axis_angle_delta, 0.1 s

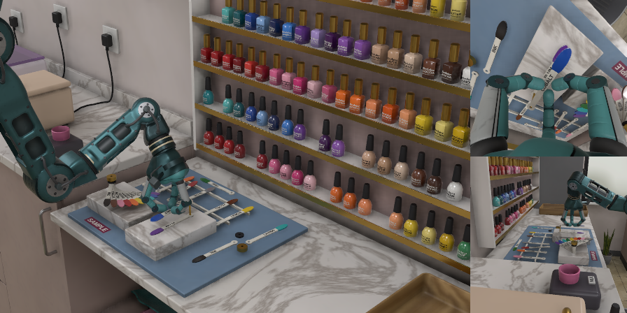R 403 -168 885, -1 -1 -100, 12 99 -1, 12, tips 0 -16 137, 12 7 136, -11 6 136. Base. Camera -672 -1148 1709, 73 53 -43, 59 -81 -1

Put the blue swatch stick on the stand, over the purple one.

position: 0.0 0.1 -0.8; rotation: -0.95 0.01 -0.30 0.8; gripper: 1.0; thumb: 0.0 0.2 -0.1; index: -0.1 0.0 0.0; middle: 0.1 -0.1 0.0
base: 0.0 0.0 0.0
